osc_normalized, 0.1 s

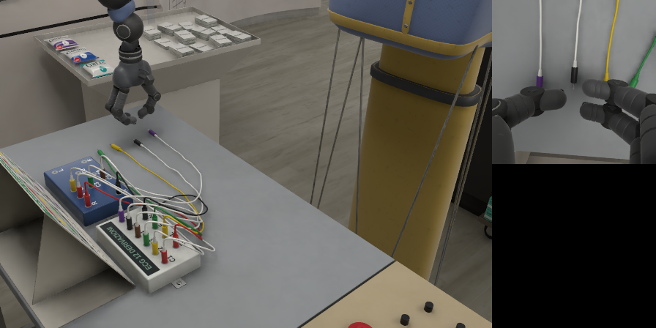R 530 -533 83, 0 0 -100, 100 -9 0, 16, tips 0 -20 158, 15 18 160, -15 18 160. Base. Camera 1382 606 836, -64 -55 -54, -67 75 3

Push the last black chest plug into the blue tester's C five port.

[-0.001, 0.011, -0.045, 0.000, 0.000, 0.000, 0.79, 0.000, 0.000, 0.000, 0.000, 0.000, 0.000, 0.000, 0.000, 0.000, 0.000, 0.000, 0.000]
